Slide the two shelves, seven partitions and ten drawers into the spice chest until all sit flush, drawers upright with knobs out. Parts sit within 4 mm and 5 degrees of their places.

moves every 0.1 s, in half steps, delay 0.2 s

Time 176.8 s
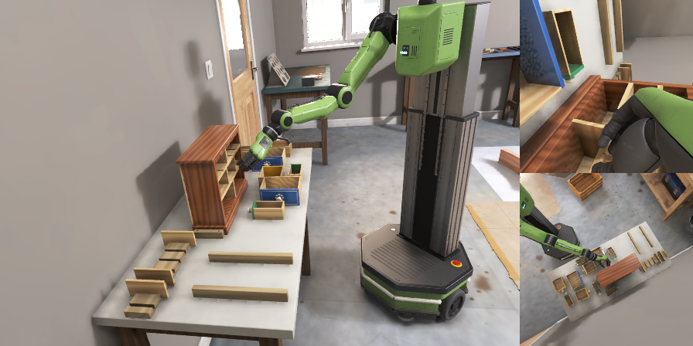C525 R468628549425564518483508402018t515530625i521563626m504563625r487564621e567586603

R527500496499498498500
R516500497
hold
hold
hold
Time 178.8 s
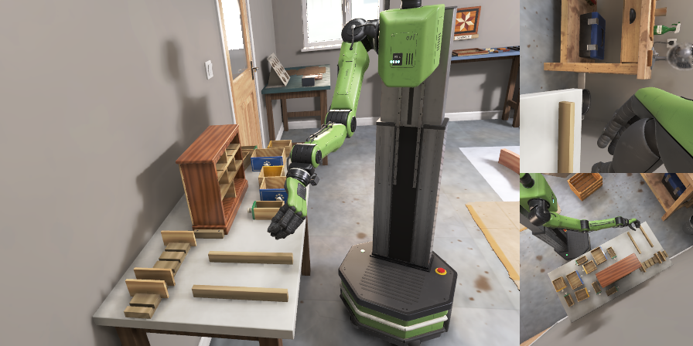C525 R495628434427565478534507406018t515530625i521563626m504563625r487564621e554592535

B547502569
B543502565
B538502559
R501498502 B532501549
B526501539
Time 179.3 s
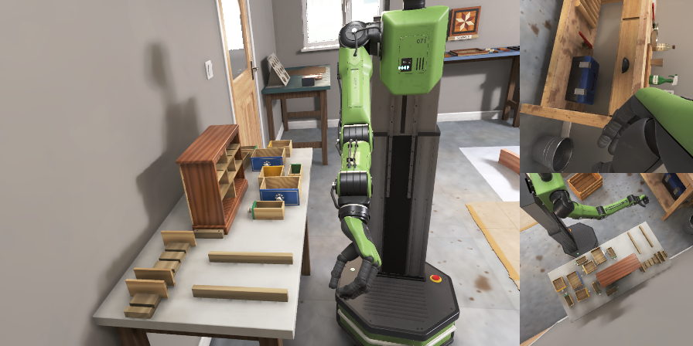C525 R526628381435565460557507418018t515530625i521563626m504563625r487564621e557592493

B519501530
R500496503 B513500520
R500498503 B506500508
R498498504 B509500493
B521500475
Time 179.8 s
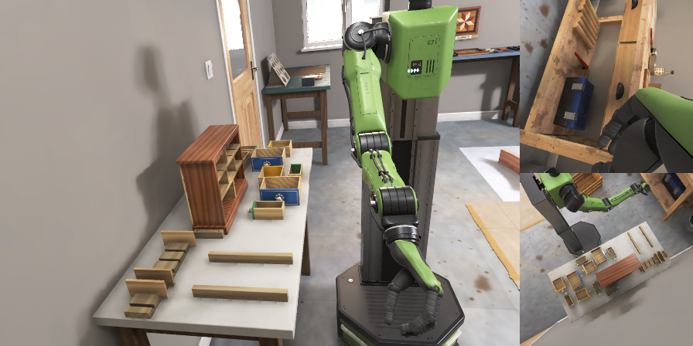C525 R543628361440564453566507425018t515530625i521563626m504563625r487564621e562592473

R497500500 B535499457
R495510491 B542498447
B540498450
R498498501500500500500 B529499464
R503492507 B513500482
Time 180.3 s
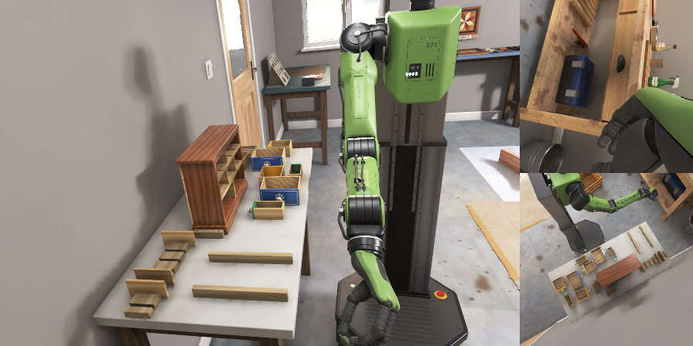C525 R522628357435564460557507418018t515530625i521563626m504563625r487564621e553592466

R506492508
R508494504
hold
hold
hold
